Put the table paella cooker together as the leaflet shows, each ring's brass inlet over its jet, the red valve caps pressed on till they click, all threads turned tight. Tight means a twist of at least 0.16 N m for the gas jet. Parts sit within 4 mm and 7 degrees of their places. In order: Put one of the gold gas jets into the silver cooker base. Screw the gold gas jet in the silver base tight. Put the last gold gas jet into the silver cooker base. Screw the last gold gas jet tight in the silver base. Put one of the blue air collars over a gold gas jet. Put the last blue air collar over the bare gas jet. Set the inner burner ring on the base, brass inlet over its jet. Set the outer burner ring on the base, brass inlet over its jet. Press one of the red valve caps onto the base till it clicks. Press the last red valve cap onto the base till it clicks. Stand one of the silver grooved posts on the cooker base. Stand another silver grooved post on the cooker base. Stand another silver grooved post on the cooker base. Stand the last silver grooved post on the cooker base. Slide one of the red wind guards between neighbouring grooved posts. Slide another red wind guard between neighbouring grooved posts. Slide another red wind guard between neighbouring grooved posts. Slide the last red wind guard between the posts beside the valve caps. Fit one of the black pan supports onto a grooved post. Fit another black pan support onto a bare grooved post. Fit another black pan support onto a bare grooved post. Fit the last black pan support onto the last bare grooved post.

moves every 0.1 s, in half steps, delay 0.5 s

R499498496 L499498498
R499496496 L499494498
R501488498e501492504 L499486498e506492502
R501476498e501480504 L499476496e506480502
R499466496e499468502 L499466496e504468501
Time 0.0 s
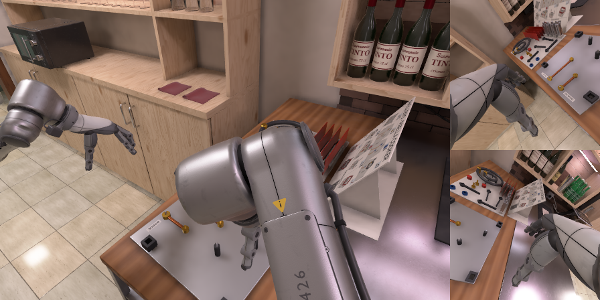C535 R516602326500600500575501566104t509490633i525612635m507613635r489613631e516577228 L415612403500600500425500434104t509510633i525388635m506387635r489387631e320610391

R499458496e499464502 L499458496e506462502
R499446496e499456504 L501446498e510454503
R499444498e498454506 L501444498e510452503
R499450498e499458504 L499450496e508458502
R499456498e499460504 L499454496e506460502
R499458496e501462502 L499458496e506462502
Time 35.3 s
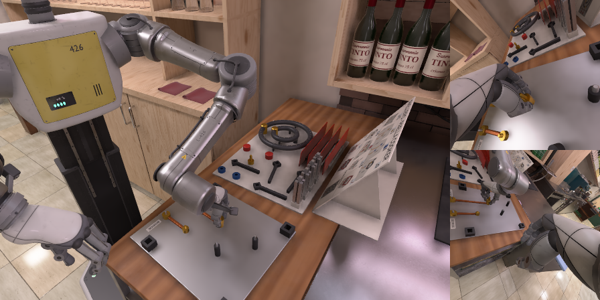C535 R429615327500600500600500505038t514524634i525578635m506578635r489578631e316573312 L488660388500600501479501402016t516465634i526432635m507433635r489453560e504570435

L499498502m500499500
Lt500501499i500499500m500499500
Lt500502500i500498500m500498500
Lt499504500i500496500m500495500
Lm500496500
Li500499500m500498500r500502504
Lt500501500r500501506
L499498504498470499500r500501506
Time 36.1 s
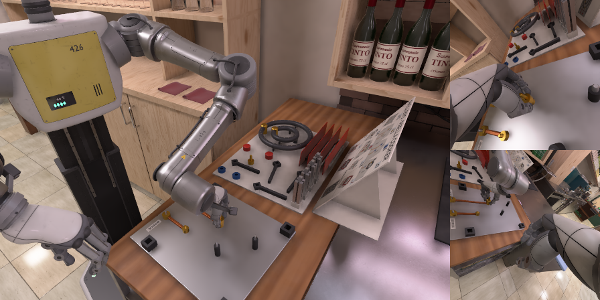C535 R429615327500600500600500505038t514524634i525578635m506578635r489578631e316573312 L488660388500600501479501402021t516467634i526430635m507431636r489453560e504570435

L501498504498428499500r500501506
L503498503500400500500r500502505e506514516
L503500503499390502500
L501498502499390502500
L501498504499390502500r500500501e524508555
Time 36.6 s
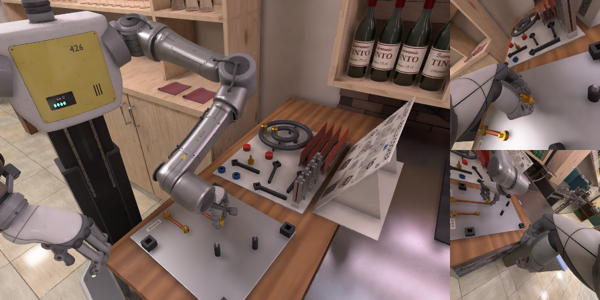C535 R429615327500600500600500505038t514524634i525578635m506578635r489578631e316573312 L488660388500600501480501402028t515471634i526427635m507427636r489455565e504570435

L501498504500390500500
L501498504498390499500
L501498504498392501500e530500585
L500498506498390501500
L498498506498390501500
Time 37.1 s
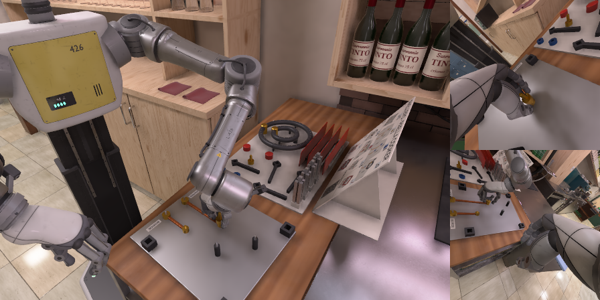C535 R429615327500600500600500505038t514524634i525578635m506578635r489578631e316573312 L488660388501600501563500423028t515471634i526427635m507427636r489457571e507573442

L498498506498390501500e521484595
L499498504498398501500
L499498502496408499500
L497498503496416499500
L493498502496420501500e494536571
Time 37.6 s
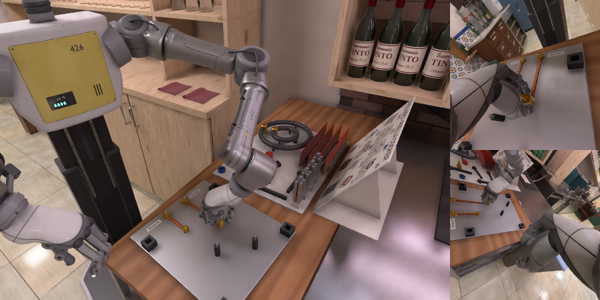C535 R429615327500600500600500505038t514524634i525578635m506578635r489578631e316573313 L489660388501600502600499508028t515471634i526427635m507427636r489457571e514572462

L489498503496422501500e475598587
L493500504496416499500e459630584
L497498503496404499500
L498498501497394497500
L498498499497390497500
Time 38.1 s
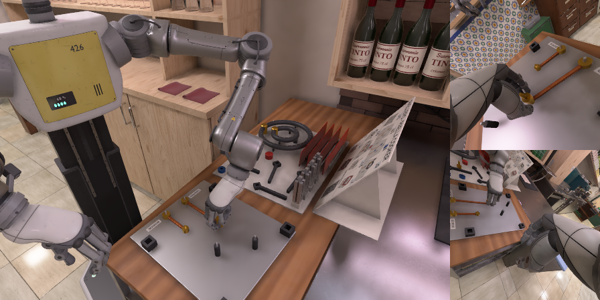C535 R429615327500600500600500505038t514524634i525578635m506578635r489578631e316573312 L489660388501600502561498579028t515471634i526427635m507427636r489457571e518567480

L497500497497388497500
L497500497499390496500
L496498499499406496500
L498496501499444496500e464544459
L497498503501480496500
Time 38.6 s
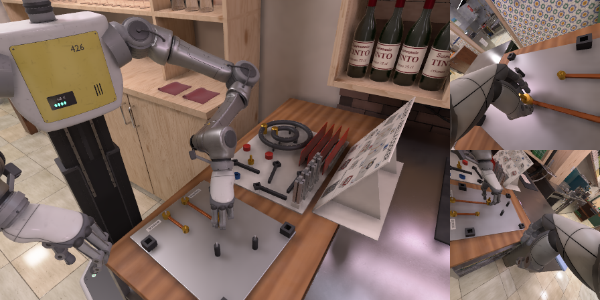C535 R429615327500600500600500505038t514524634i525578635m506578635r489578631e316573312 L488659389499600502484498599028t515471634i526427635m507427636r489457571e508595498

L499498502
hold
Lt500497500i499503500m500503500
Lt501495500i499505500m500505500
Lt501495500i500505500m500505500
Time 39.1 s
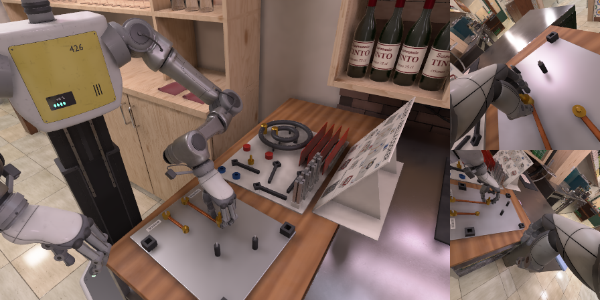C535 R429615327500600500600500505038t514524634i525578635m506578635r489578631e317573312 L488659388499600500422500563028t515471634i526427635m507427636r489457571e492619491

Lt501495500i500505500m500506500
Lt500501500i500505500m500501500
Lt500496499i500502500m500502499
Lt501491498i499503499m500504498r500500498
Lt501487496i499504498m500506497r500500497
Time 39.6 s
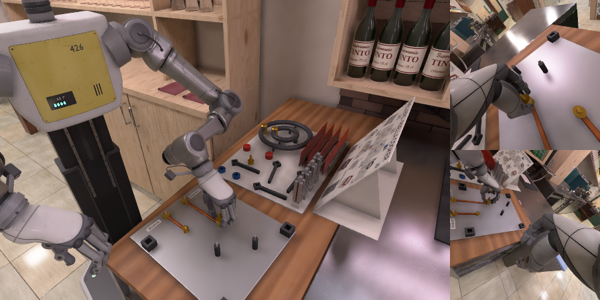C535 R429615327500600500600500505038t514524634i525578635m506578635r489578631e317573312 L488660388500600500423500563021t516468634i525431635m507430636r489457571e492618490

L499498502500516500500t501488497i499505498r500500497
L501500502500558500500t501487497i499507498m500507498r500500497
L503500503500596500500t501488497r500500497
L503498505500614500500t501487496i499506498r500500497e575388544
L503500503499618502500t501487496r500500497
L501500502499618504500t501487496r500499497
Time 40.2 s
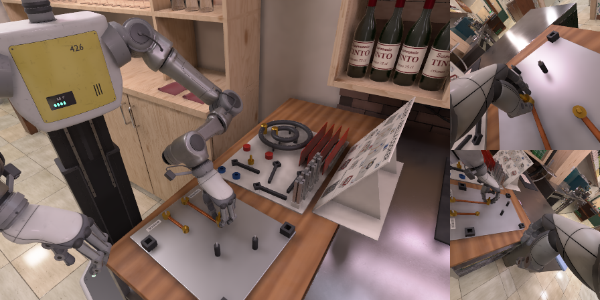C535 R429615327500600500600500505038t514524634i525578635m506578635r489578631e317573312 L488660388500600500423500564018t516466634i526433636m507432635r489457569e492618490

L501500502499610504500t501487497r500499497
L504498501499598504500t501487497i499505499r500499497
L506498502501586502500
L506500500502584501500e514444421
L502498501502590501500t501488497i499507498r500498499
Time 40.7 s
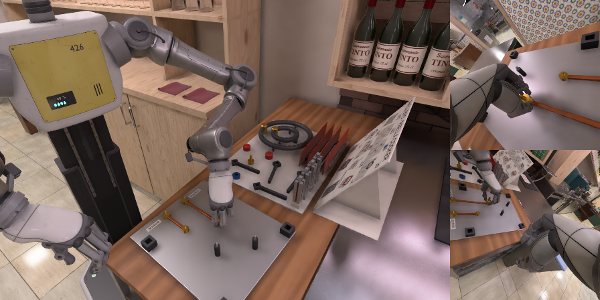C535 R429615327500600500600500505038t514524634i525578635m506578635r489578631e317573312 L488660388502600502499499600017t516466634i526434635m507433636r489456564e506598498

L499498502501598502500t501489497i498509497
L500498500501606502500t501490497
L500498500503612503500t501490497
L498498499504616501500t501490497e471516384
L498498499502616501500t501490497
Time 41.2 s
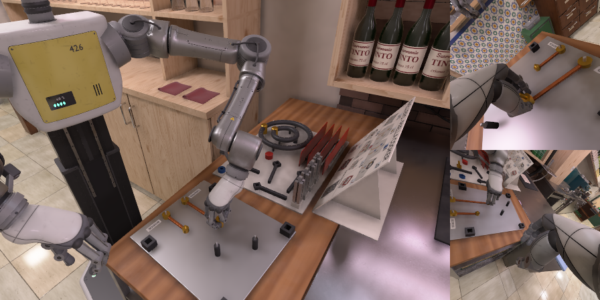C535 R429615327500600500600500505038t514524634i525578635m506578635r489578631e317573312 L489660388502600500573498569016t516465634i526432636m507433635r489455561e517570482

L500498500502616499500t501489497
L499498502502616499500t501489497i499508498e463498404
L499498502502616499500t501489497
L500498500502618499500t501488497m500505498
L500498500501616498500t501488497e474490445
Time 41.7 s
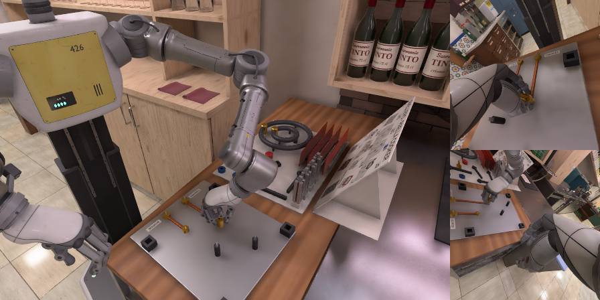C535 R429615327500600500600500505038t514524634i525578635m506578635r489578631e317573312 L489660388500600500598500481016t516465634i526432636m507433636r489453560e514574461

L499498502501606498500t501489497
L499498502501566498500t501489497
Lt501489497
L501498502501504498500t501489497
Lt501489497
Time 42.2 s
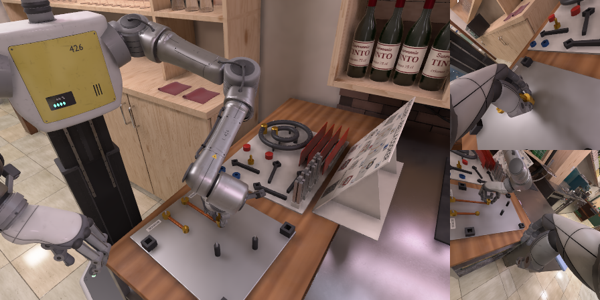C535 R429615327500600500600500505038t514524634i525578635m506578635r489578631e316573312 L489660388499600500535500406016t516465634i526433636m507433636r489453560e506574441

Lt501492498i499505499m500504499
Lt500498500i500501500m500501500
Lt500501500i500499500m500499500
hold
Lt500501500
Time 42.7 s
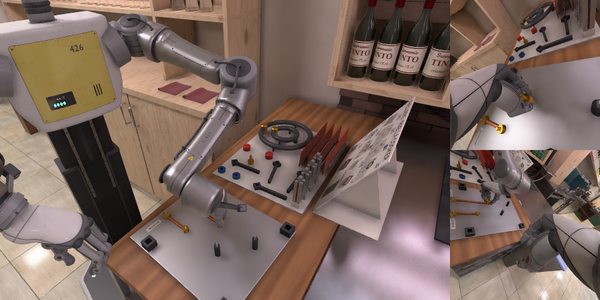C535 R429615327500600500600500505038t514524634i525578635m506578635r489578631e317573312 L489660388500600501496501400016t516465634i526433636m507433635r489453560e504572436

Li500499500m500499500
Lt500503500i500496500m500497500
Lt499505499i500495499m500494499r500502504
Lt499504499i499497499r500503507
Li499499500m500498500r500503507
L499498502500490500500m500501500r500501506
L499498502500450500500r500500504
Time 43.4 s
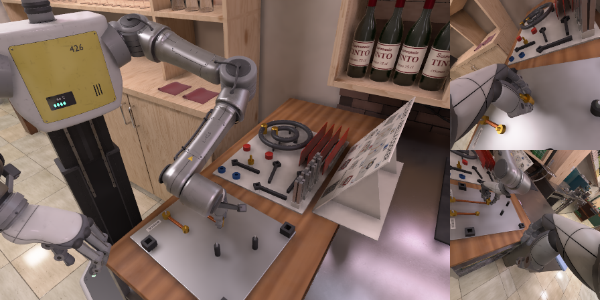C535 R429615327500600500600500505038t514524634i525578635m506578635r489578631e316573312 L489660388501600501496501400021t516467635i527431636m507431636r489453560e504572436

L499500504498410499500e508510517
L501500504498388499500
L503498505498384501500r500500501
L503498505499384502500
L501498504499384502500e529506575
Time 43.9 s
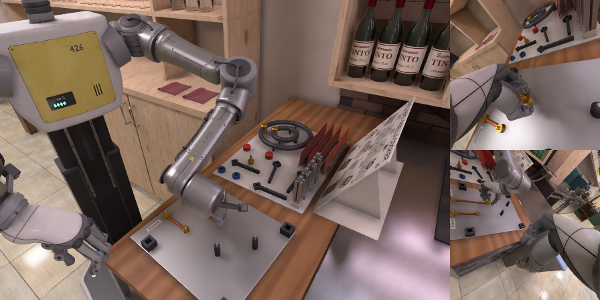C535 R429615327500600500600500505038t514524634i525578635m506578635r489578631e316573312 L489660387501600501502501400029t515472634i526427636m507427635r489457569e504572436

L498498506498384501500
L501498504498384501500
L498498506498384501500e527494603
L499498504498386501500
L499498504496392499500
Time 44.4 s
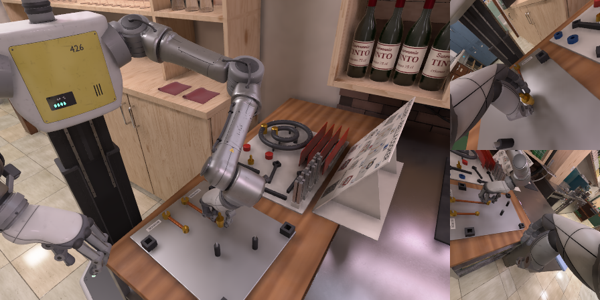C535 R429615327500600500600500505038t514524634i525578635m506578635r489578631e316573312 L489660388501600501583500445029t515472634i525427636m507427635r489457571e509575447

L499500504496398499500
L496498505496406501500
L493498504496412501500e488550580
L491498502496414501500e467606586
L493500502496402499500e448638581
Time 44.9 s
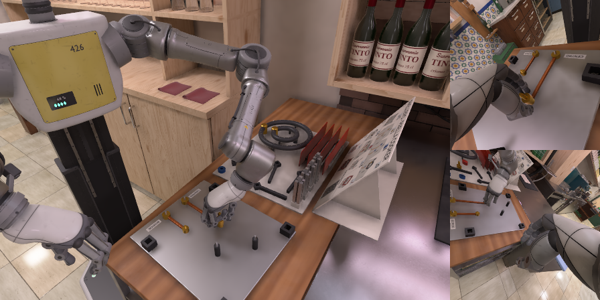C535 R429615327500600500600500505038t514524634i525578635m506578635r489578631e316573312 L489660388501600502591498541029t515472634i525427636m507427635r489457571e516573471

L496498501494392498500
L496498501495384496500
L498498499497382497500
L498498499499382496500
L496498499499392496500
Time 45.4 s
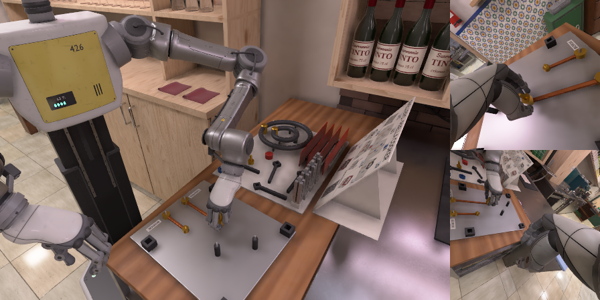C535 R429615327500600500600500505038t514524634i525578635m506578635r489578631e316573312 L489660388500600503533497594029t515472634i525427636m507427635r489457571e514580491

L496498499499428496500
hold
hold
L499498504501500498500
Li500503499m500501500
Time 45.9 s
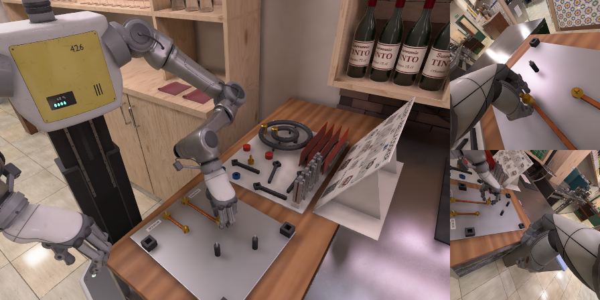C535 R429615327500600500600500505038t514524634i525578635m506578635r489578631e317573312 L489660388499600501439499579029t515472634i525427636m507427635r489457571e496613496

Lt501496500i500506499m500505500
Li500505500
Li500504500m500505500
Lt500497500i500504500m500505500
Lt500502500i500499500m500505500
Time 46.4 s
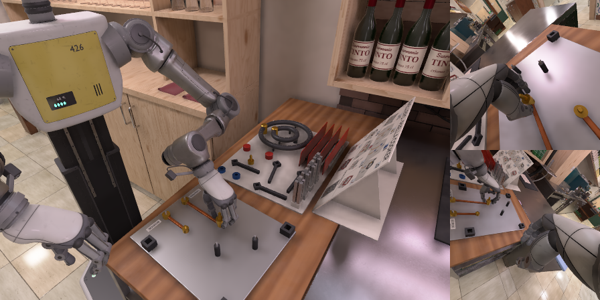C535 R429615327500600500600500505038t514524634i525578635m506578635r489578631e317573312 L488660388500600500423500564029t515472634i525427636m507427635r489457571e489622490

Lt500498499i500501499m500501499
Lt500493498i499503499m500502498r500500498
L499500504500506500500t501492498i499504499m500503498r500500497e510488503
L499500502500544500500t500495499r500500497e538458527
L499500502500586500500t500495499r500500497
L501498504499612502500t500494499i500504499r500500497
L501498504499618502500t500492499i500505499m500504499r500500497
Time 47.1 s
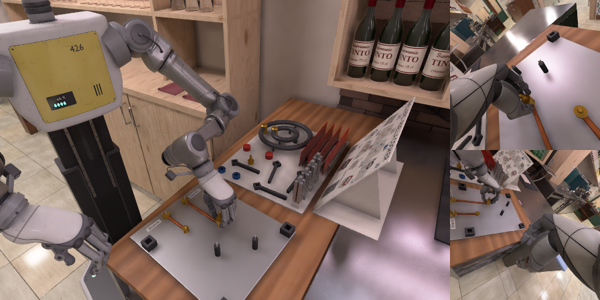C535 R429615327500600500600500505038t514524634i525578635m506578635r489578631e317573312 L489660388501600500423500564020t515469634i526432635m507433636r489457571e489622490

L499498504499618504500t500491498r500500497
L499498504501614504500t500492498r500499497
L501498502501604504500t500492497m500504498r500499497
L503498503499592504500t500493498
L503498503499590502500t500493498r500499498
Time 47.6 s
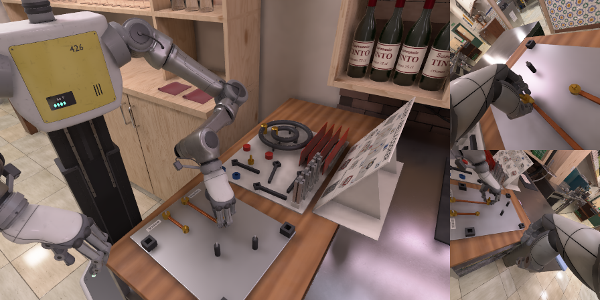C535 R429615327500600500600500505038t514524634i525578635m506578635r489578631e317573312 L488660388501600501462499593018t516467633i525433635m507434635r489456567e499609497

L504498501501594502500t500493498i498505498m500504499
L500496500501602502500t499494499i498507498r499499499
L500496500501608502500t499494499r499499499
L500496500502614501500t499494499
L500498500504616501500t499494498e472510386
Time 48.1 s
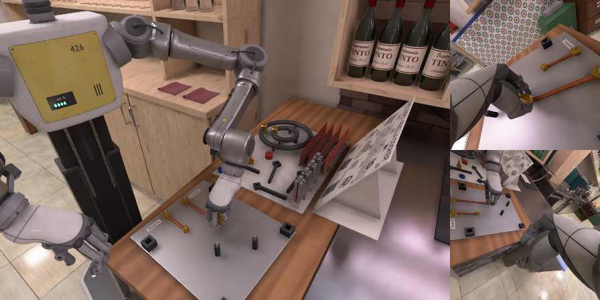C535 R429615327500600500600500505038t514524634i525578635m506578635r489578631e317573312 L489660388501600501554499584016t516466633i526433635m507434634r489455562e516576488

L498498501504616501500t499494498
L498498501502616499500t499494498
L499498502502616499500t499494498e463496402
L499498502502616499500t499493498i499506498
L500498500502618499500t499493498m500503499
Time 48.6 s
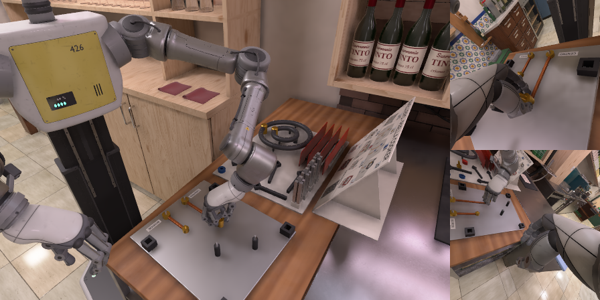C535 R429615327500600500600500505038t514524634i525578635m506578635r489578631e317573312 L489660388501600499599499511016t516465634i526432636m506433635r488454560e515575468

L500498500502616499500t499493498e474490447
L499496502501606498500t499493498
L499496502501566498500t499493498
L499498502501526498500t499493498
Lt499493498
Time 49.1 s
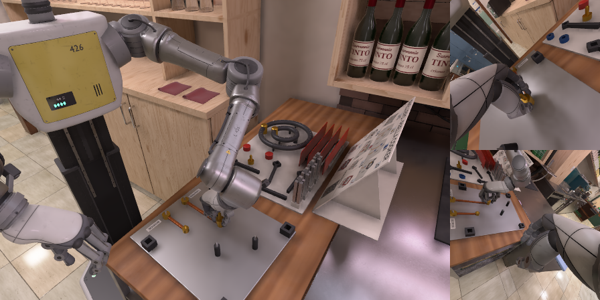C535 R429615327500600500600500505038t514524634i525578635m506578635r489578631e316573312 L489660388500600499561500421016t516466633i526433635m506434635r488454560e507575444

Lt498493498
Lt499495499i499504499m500502500
Lt500499500i500501500m500501500
Lt500501500i500499500m500499500
hold
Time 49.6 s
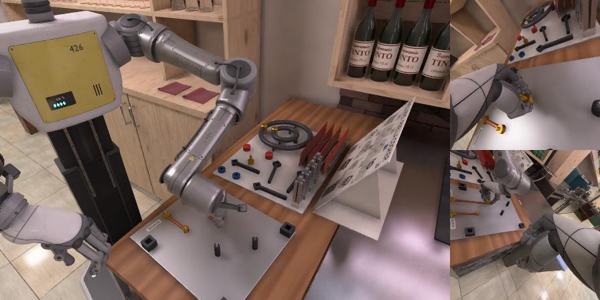C535 R429615327500600500600500505038t514524634i525578635m506578635r489578631e316573312 L489660388500600500496500400016t516466633i526433635m506434635r488454560e504573437

Lt500501500i500499500m500499500
Lt500501500m500499500
Lt500503500i500497500m500497500
Lt500502500
Lt500501500
Li500498500m500498500r500501503
L499498502500490500500t500501500r500501506
L501496502500450500500m501499500
L501496502498410499500t500502501r501501506e509512521
L503498505498388499500r501501505
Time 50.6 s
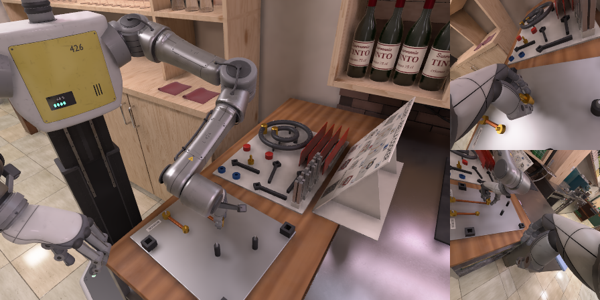C535 R429615327500600500600500505038t514524634i525578635m506578635r489578631e316573312 L489660388500600500496500400024t515469634i526429636m506429635r488454560e504573437

L501498504498386499500r500501504e522508548
L503498505499384502500
L501498504498384501500r500501501
L501500504498384501500e531504590
L501498504498384501500
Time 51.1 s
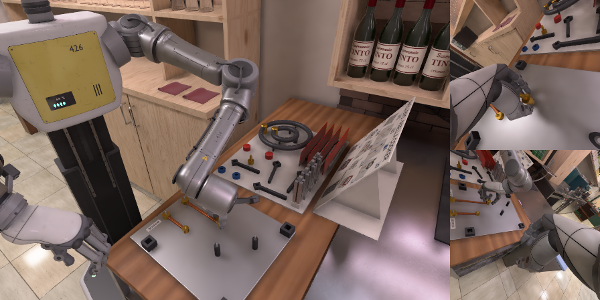C535 R429615327500600500600500505038t514524634i525578635m506578635r489578631e316573312 L489660387501600500537500407027t515471634i526427636m507428635r489456568e505574439

L501496504498384501500
L500498506498384501500e521488602
L498500506496390501500
L499500504496396501500
L495498503496402501500e501510577
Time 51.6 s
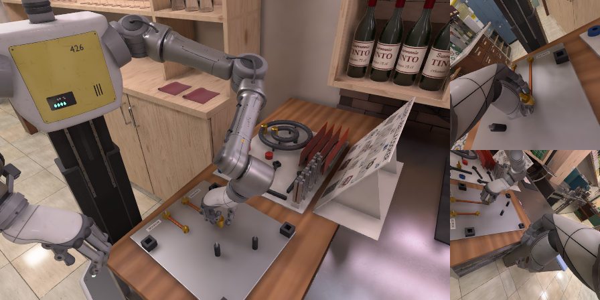C535 R429615327500600500600500505038t514524634i525578635m506578635r489578631e316573312 L489660388502600501598498482028t515472635i526427636m507428635r489457571e512576457

L491498502496408501500i499500500e482566586
L491498504496408501500e460614589
L495500505496398499500e441638577
L498498501495388496500
L496498499495384496500
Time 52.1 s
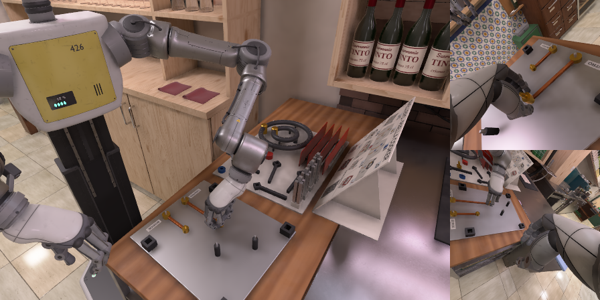C535 R429615327500600500600500505038t514524634i525578635m506578635r489578631e316573312 L490660388501600502571498570028t515472635i526427636m507428635r489457571e517572480

L496498499497384497500
L496500499499384498500
L496498499499396496500
L496498501499436496500e454554451
hold
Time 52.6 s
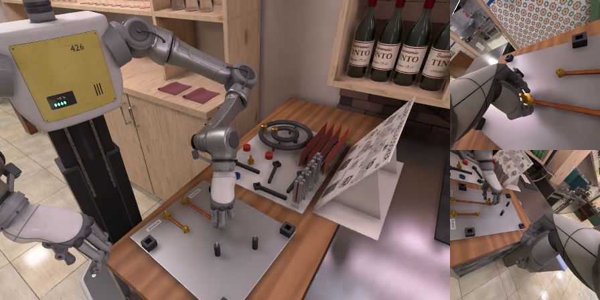C535 R429615327500600500600500505038t514524634i525578635m506578635r489578631e316573312 L489660388500600501490499600028t515472635i525427636m507428635r489457571e507597499

hold
hold
L499498502t501496500i500503500m500503500
Lt501494500i500505500m500505500
Lt501494500i500506500m500505500
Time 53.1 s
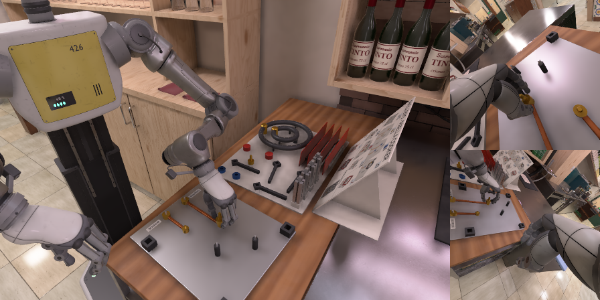C535 R429615327500600500600500505038t514524634i525578635m506578635r489578631e317573312 L488660388500600500423500564028t515472635i525427636m507428635r489457571e488623491

Lt501495500i500506500m500505500
Lt500498500i500501500m500501500
Lt501494498i500502499m500502499
L499500502500498500500t501489497i499504498m500504498r500499497
Lt501487496i499506498m499506497r500500497
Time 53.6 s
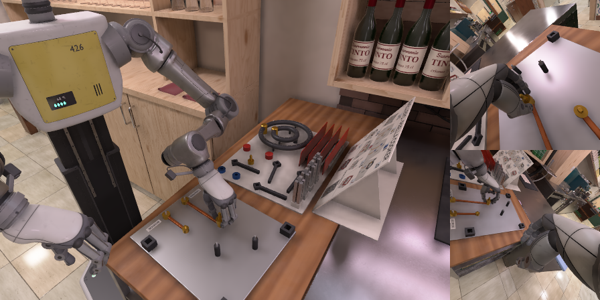C535 R429615327500600500600500505038t514524634i525578635m506578635r489578631e317573312 L488660388501600500423500564021t515468635i525431636m507431635r489457571e488623491

L499498502500514500500t501488496r500500497
L499498502500554500500t501487496i499506498r500500497
L501498502500594500500t501488496r500500497
L501498502499612502500t501488497r500500497e584388547
L501498502499616502500t501488497r500499497
L501498502499616502500t501488497r500499497
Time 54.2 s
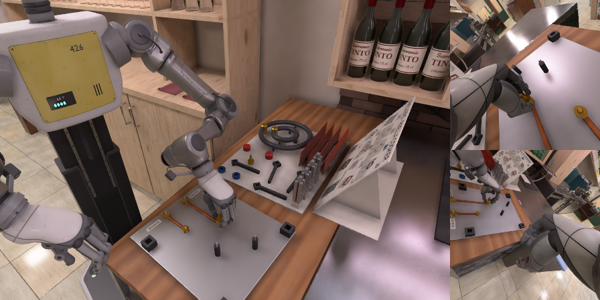C535 R429615327500600500600500505038t514524634i525578635m506578635r489578631e317573312 L488660388501600500423500563017t516466634i525433635m507433635r489457568e488623490

L501498502499614504500t501488497r500499497
L501498502499604504500t500488497r500499498
L504498501499594502500t500488497e539398420
L504498501502594501500t500488497r500498499
L502498501501598502500t500489497m501505499
